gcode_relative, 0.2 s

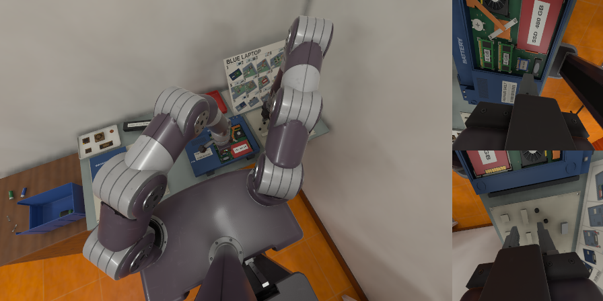R 359 -401 107, 0 0 -100, 100 0 0, 40. L 312 -137 100, -1 -1 -100, -100 0 1, 0. Base. Camera -3 -17 863, 37 -17 -91, -40 -92 0

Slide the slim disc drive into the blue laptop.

T1 G91 G1 X-0.1 Y0.0 Z0.0
T2 G91 G1 X-0.1 Y0.0 Z0.0
M100 (base) 0.0 18.7 0.1
